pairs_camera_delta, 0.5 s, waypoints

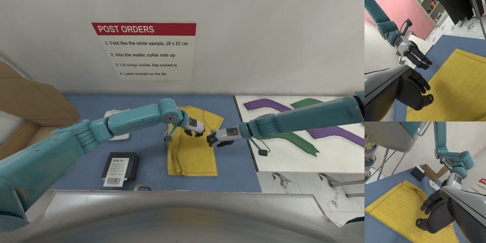R 152 107 563, -23 53 82, -97 -20 -14, 22, tips 15 28 124, 21 65 125, 4 65 125. L 54 61 588, -1 42 91, -100 -1 0, 12, tips 16 -35 123, 21 -61 124, 4 -63 125. Base. Camera 620, 0 -56 -83

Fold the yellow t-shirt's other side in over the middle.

R: position x=+76 y=-139 z=+121 rotation rx=-2.3 ry=+15.1 rz=+0.6 grip=+1 thumb thumb_x=+0 thumb_y=+0 thumb_z=+0 index index_x=+0 index_y=+0 index_z=+0 middle middle_x=+0 middle_y=+0 middle_z=+0 | L: position x=+80 y=+127 z=-50 rotation rx=-8.6 ry=+0.2 rz=+0.0 grip=+10 thumb thumb_x=-1 thumb_y=+7 thumb_z=+2 index index_x=+0 index_y=-4 index_z=+1 middle middle_x=+0 middle_y=-2 middle_z=+1
